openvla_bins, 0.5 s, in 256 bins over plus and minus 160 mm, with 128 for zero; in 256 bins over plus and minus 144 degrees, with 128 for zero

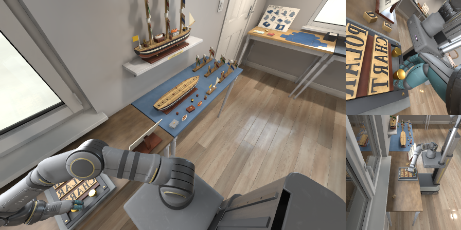R -399 378 530, 0 65 76, 99 -12 11, 33, tips 13 17 104, 20 62 105, 5 62 105. Base. Head -48 50. Camera 697, 0 -65 -76

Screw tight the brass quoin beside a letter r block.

128 126 127 128 92 87 104 128 128 128 128 128 128 128 128 128 128 128 128 128 128
